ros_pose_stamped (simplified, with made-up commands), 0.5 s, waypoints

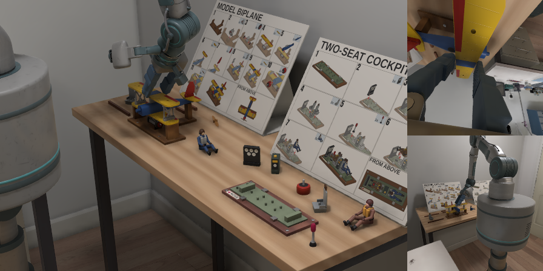R 482 -54 124, 7 61 -79, -96 26 11, 41. Base. Camera -704 -1334 726, 68 62 -39, 66 -75 -4
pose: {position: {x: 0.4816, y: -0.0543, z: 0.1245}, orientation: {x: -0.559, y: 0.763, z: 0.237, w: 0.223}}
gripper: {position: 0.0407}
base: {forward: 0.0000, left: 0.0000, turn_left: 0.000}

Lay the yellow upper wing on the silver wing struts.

pose: {position: {x: 0.4804, y: -0.0540, z: 0.1143}, orientation: {x: -0.556, y: 0.765, z: 0.237, w: 0.224}}
gripper: {position: 0.0370}
base: {forward: 0.0002, left: 0.0000, turn_left: 0.000}
